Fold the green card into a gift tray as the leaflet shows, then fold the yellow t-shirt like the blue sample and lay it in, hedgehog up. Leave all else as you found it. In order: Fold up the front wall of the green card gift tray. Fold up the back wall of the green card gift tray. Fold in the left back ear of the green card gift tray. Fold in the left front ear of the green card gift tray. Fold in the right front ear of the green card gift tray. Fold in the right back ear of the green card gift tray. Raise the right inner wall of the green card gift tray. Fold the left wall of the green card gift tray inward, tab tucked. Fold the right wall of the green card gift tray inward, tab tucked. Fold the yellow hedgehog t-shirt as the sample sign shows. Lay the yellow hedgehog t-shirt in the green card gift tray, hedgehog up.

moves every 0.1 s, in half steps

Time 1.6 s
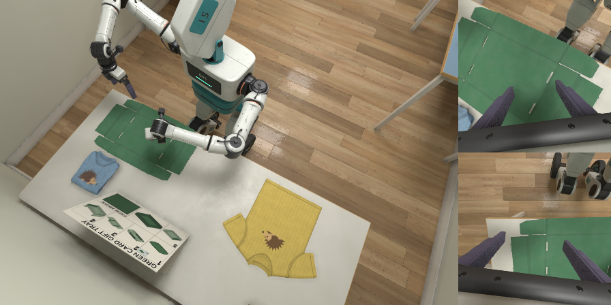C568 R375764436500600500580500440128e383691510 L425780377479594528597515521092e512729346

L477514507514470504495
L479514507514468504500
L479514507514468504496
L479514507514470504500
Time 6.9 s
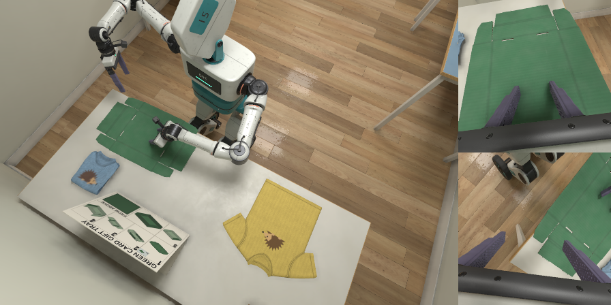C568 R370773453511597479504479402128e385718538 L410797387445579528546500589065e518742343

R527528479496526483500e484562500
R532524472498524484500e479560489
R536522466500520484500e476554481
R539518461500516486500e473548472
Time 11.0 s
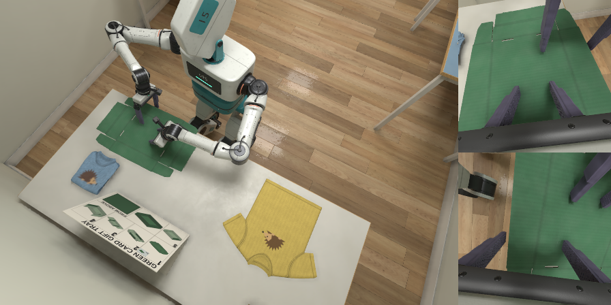C568 R398799421491598482457479412125e366732498 L410797387445578528546500589065e518742343

R498500500500500500497
hold
hold
hold
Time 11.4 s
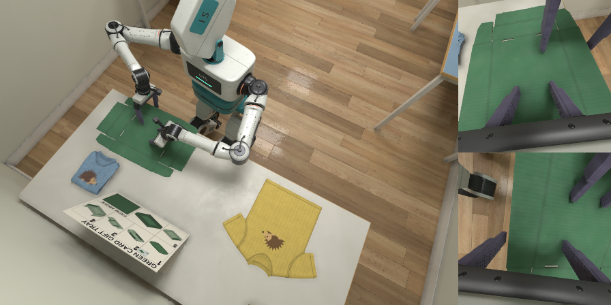C568 R398799421491598482457479412122e366732498 L410797387445578528546500589065e518742343

hold
R500500498500500500497
hold
R500500500500500500497
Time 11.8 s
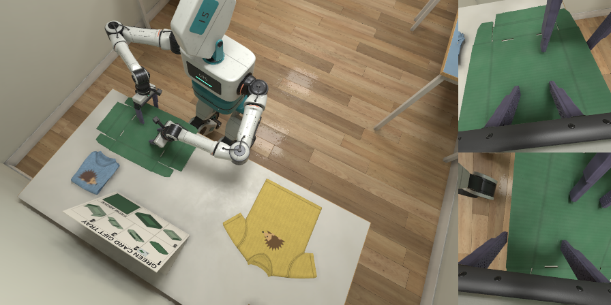C568 R398799420491598482457479412116e366732497 L410797387445578528546500589065e518742343

hold
R500500500500500500497
hold
R500502500500500500497
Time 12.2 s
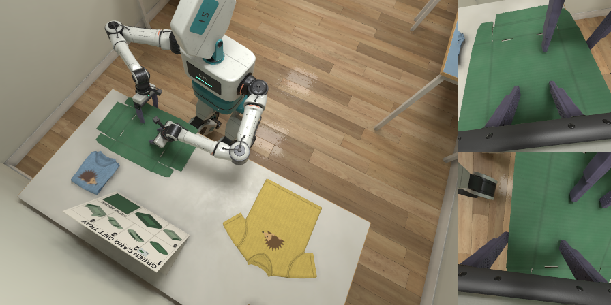C568 R398799421490598482457479412110e366732497 L410797387445578528546500589065e518742343

hold
R498500500500500500497
hold
R498500498498500500497
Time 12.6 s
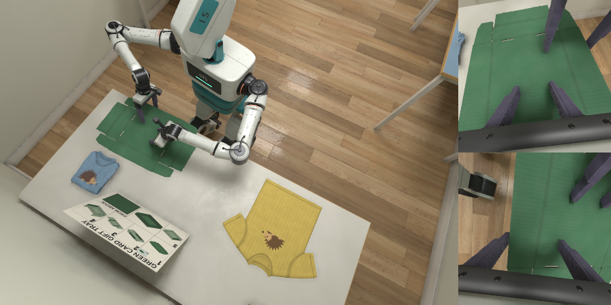C568 R398799421491598482457479412105e366732498 L410797387445578528546500589065e518742343

hold
R498500498500500500497
hold
R499500496
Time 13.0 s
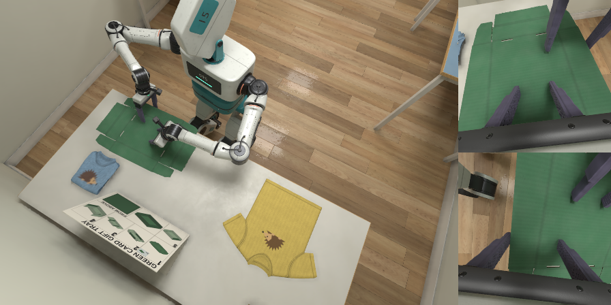C568 R398799421491598482457480412102e366732498 L410797387445578528546500589065e518742343

hold
hold
R498496498
R498490500498498500500
R498486500
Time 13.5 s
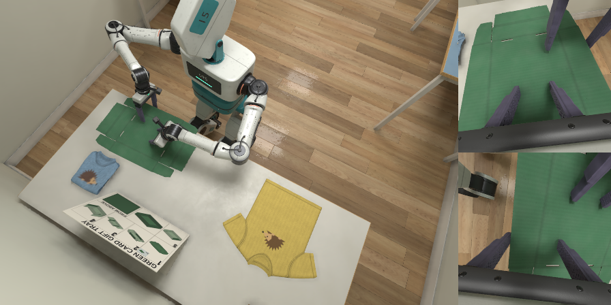C568 R398798421491598481458479412102e366732498 L410797387444578528545500589065e518742343

R498482498 L502510502
R499480494
R497478492
R497476490
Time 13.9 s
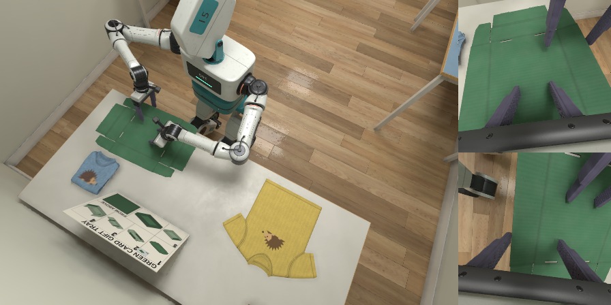C568 R398793421491598481458479412102e366730498 L410797387445578528546500589065e518742343

R496474487
R495478489
R494480487
R492480483
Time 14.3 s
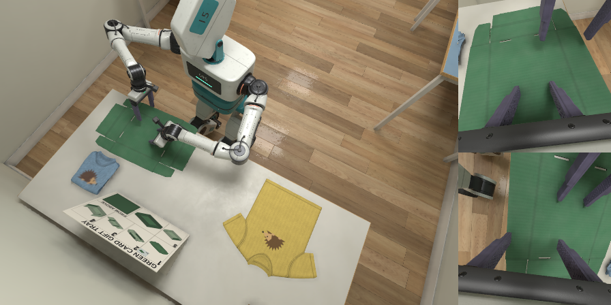C568 R396788417491598481458479412102e366728496 L410797387445578528546500589065e518742343

R490482481
R488486480504500499500
R489490478509500495500
R489496476515500494500
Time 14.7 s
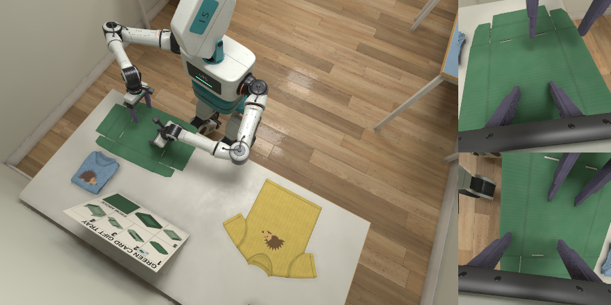C568 R394785413494599486457484411102e366727491 L410797387445578528546500589065e518742343

R489502476519500492500e502488450
R489504476517500492500e504490454
R489504478515500492500e505494458
R490504481511500495500
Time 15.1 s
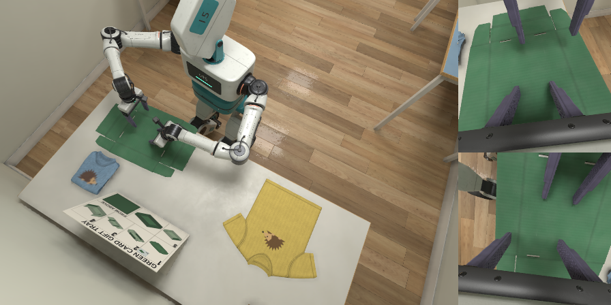C568 R392786408500600499457499410102e367725480 L410797387445578528546500589065e518742343

R492502483504500499500
R492502485
R492502485500500500500
hold
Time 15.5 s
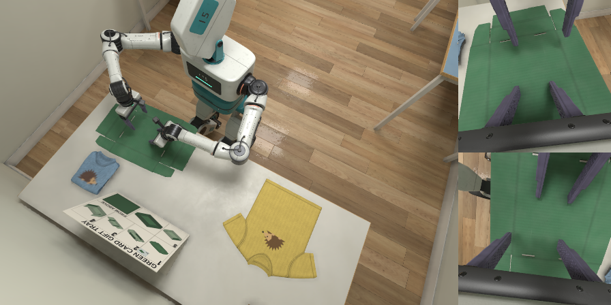C568 R390786405500600500457500410102e368725476 L410797387445578528546500589065e518742343

hold
hold
L502510500
L498510498 B498500500
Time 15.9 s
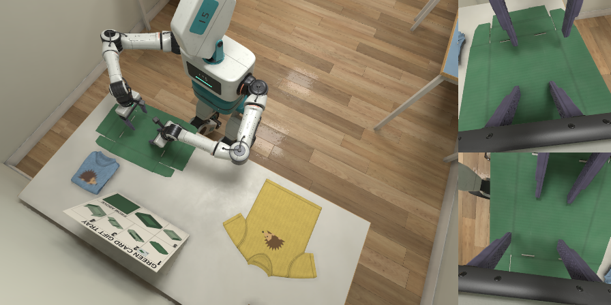C568 R390786405500600500457500410102e368725476 L410797387445578528546500589065e518743343

L495510491 B495500500
L492510487 B492500500
L488510484 B489500500
L486510480 B488500500
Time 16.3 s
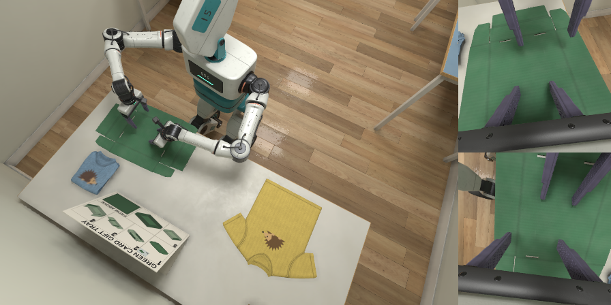C568 R393786408500600500457500410102e370725479 L410797387445578528546500589065e519743346

L485510478 B487500500
L485510478 B486500500
L483510476 B485500500
L483510476 B485500500
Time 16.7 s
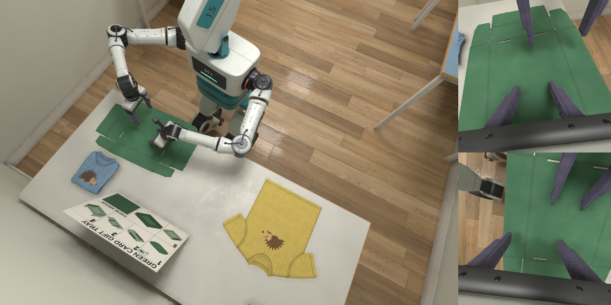C568 R396786413500600500457500410102e373725484 L410797387445578529546500589065e521744352

L485510478 B486500500
L486510480 B487500500
L488510482 B489500500
L490510485 B491500500
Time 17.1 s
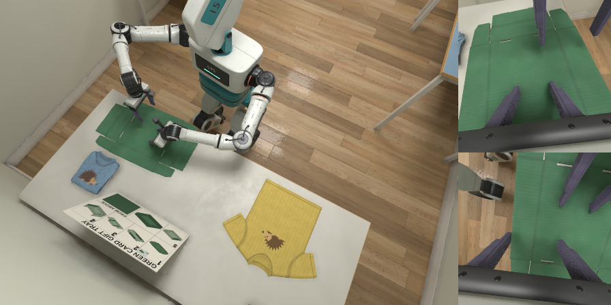C568 R400786417500600500457500410102e377725488 L410797387445578529546500589065e522744358

L493510489 B493500500
L495510493 B495500500
hold
hold
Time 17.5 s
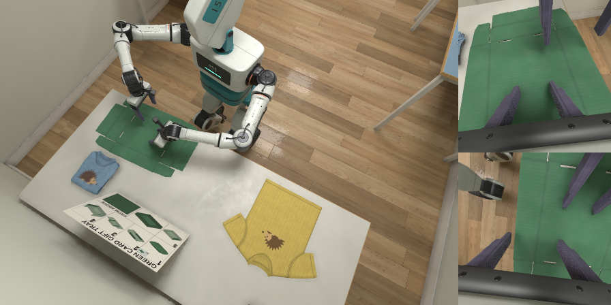C568 R401786419500600500457500410102e378725490 L410797387445578528546500589065e522745360

hold
R503500506486496498504 L501502504500500500500
R510500513472494495500 L505502511500502500500
R512500518468492494500 L506502517
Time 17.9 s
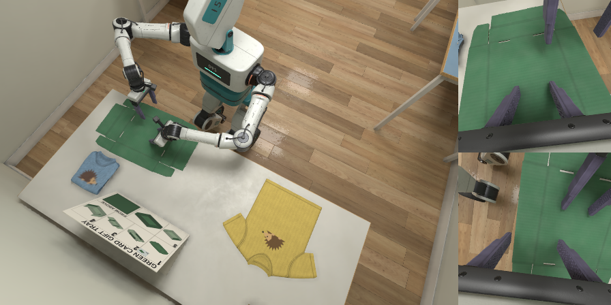C568 R402786421502599487459489409102e377727498 L410797388445578529547500589065e522745360

R512498516468492494500 L508502515
R514498516468492494500 L508502513
R514498516468492494505 L506502515500502500500
R512496516469492492500 L506502515
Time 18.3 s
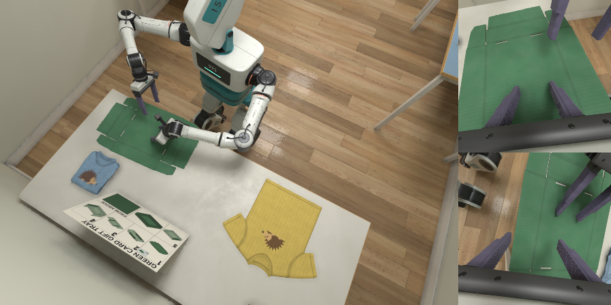C568 R405786424508593463464468412102e377731517 L412797391445578529547500588065e523744359

R512496518469492492506 L506502515500502500500
R514496518468492494500 L508502515
R514496518468492494500 L506502515500502500500
R514496518468492494500 L506502515
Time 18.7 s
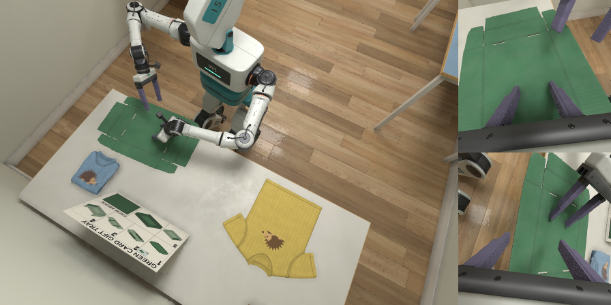C568 R408784428514581443467449420108e383736538 L413797394445578530548500588065e524744359

R514496518468492494500 L506502515500502498500
R514494518469490492505
R512494518470492494500
R507496511480496496497
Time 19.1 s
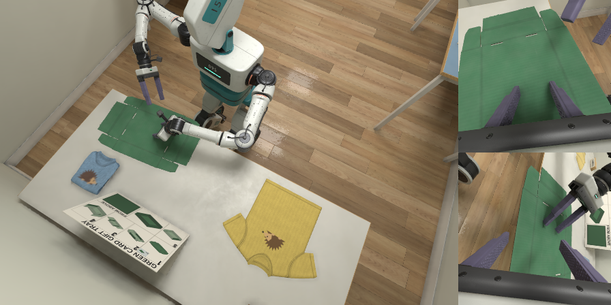C568 R410783432521565427469434432113e395737555 L414797396446578530549500587065e524744359

hold
hold
R500502500502500500509
hold
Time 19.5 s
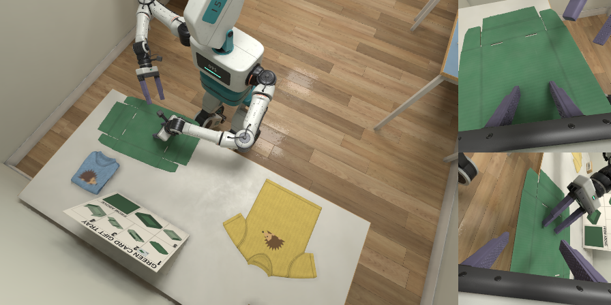C568 R411783432522564427469433432110e396737556 L414797396446579530549500587065e524744359

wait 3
R498500500500500500497
hold
hold
R500500500500500500509
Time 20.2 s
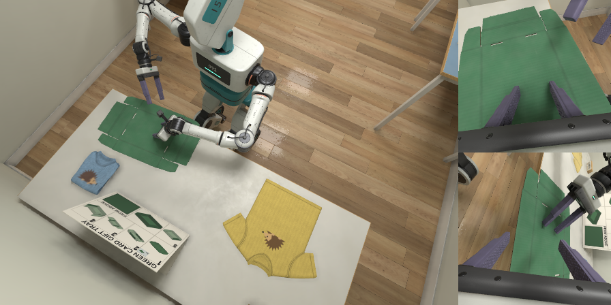C568 R410783432522564427469433432109e396737556 L414797396446579530549500587065e524744359

hold
R501512494 L500496500
R500532486500496500500 L500484500
R498546482500494500500 L483480492500494502500
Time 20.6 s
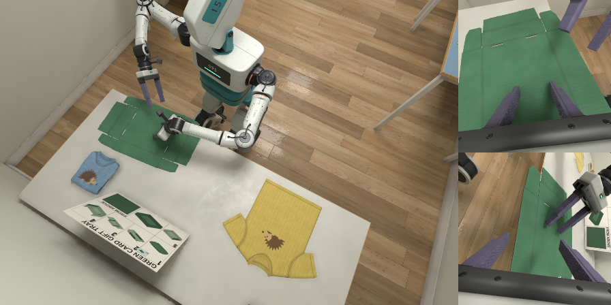C568 R410788430523564427471433432111e394737554 L414795396446578530548500588065e524743359

R497548479500496500500 L455488476500480500500
R495538479500498500500 L451500474500478500500
R493518479500498500500 L473508487
R493504477 L495514495
